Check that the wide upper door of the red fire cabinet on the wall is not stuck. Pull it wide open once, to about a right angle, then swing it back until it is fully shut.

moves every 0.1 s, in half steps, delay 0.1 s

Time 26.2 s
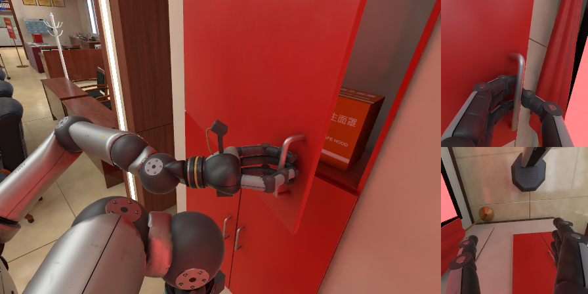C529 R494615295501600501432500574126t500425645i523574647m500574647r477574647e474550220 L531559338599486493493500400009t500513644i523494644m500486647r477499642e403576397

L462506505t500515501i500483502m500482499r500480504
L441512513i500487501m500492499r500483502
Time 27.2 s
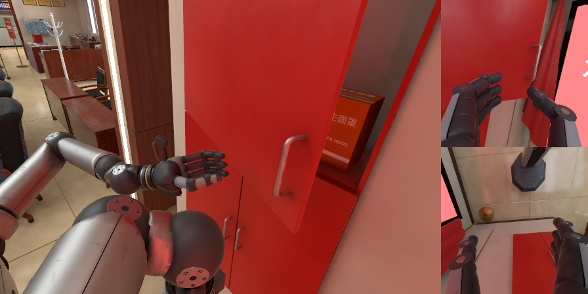C529 R494614295501600501432500574126t500425645i523574647m500574647r477574647e474550220 L499578362594471482478488403043t500531645i523471646m500471646r477470646e372602422

L462568586475526467500e458596515
L472568585473528466500e485586506
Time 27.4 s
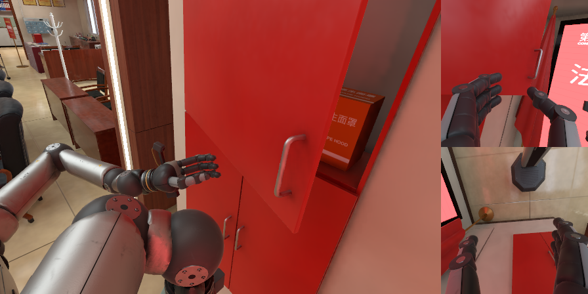C529 R494614295501600501432500574126t500425645i523574647m500574647r477574647e474550220 L494585371588460476467482407043t500531645i523470646m500470646r477470646e365615425

L483564581473528466500
L496562575473528467500
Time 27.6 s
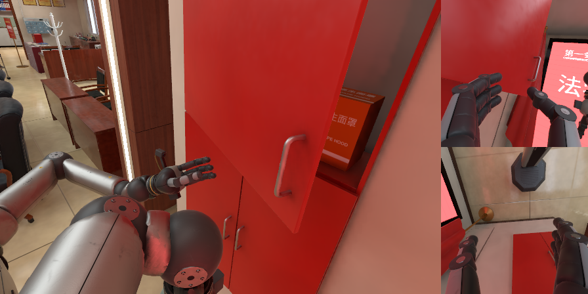C529 R494614295501600501432500574126t500425645i523574647m500574647r477574647e474550220 L491593382578444472452477415043t500531645i523470646m500470646r477470646e363628425

L503558571473530467500
L510552564473528467500
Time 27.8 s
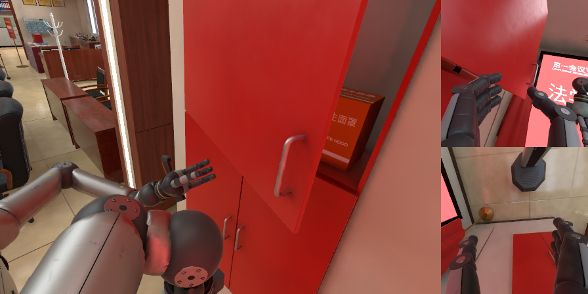C529 R494614295501600501432500574126t500425645i523574647m500574647r477574647e474550220 L491599391567432470440474424043t500531645i523470646m500470646r477470646e369638424

L519548559473528467500
L530542554473528466500
